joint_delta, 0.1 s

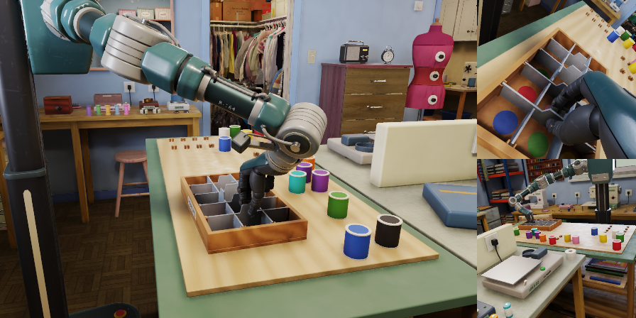R joints 45 72 -66 40 126 -97 -129, 348 -560 60, -9 7 -99, -1 100 7, 2, tips 15 39 124, 20 57 125, 6 55 125, -10 43 56, -22 42 51. Torso joints 828. Base. Camera 44 -1166 369, 40 87 -29, 91 -41 1

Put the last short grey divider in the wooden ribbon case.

R500500500501500501501512t500493500i502505500m500507500r500498503l500498503 B500500500
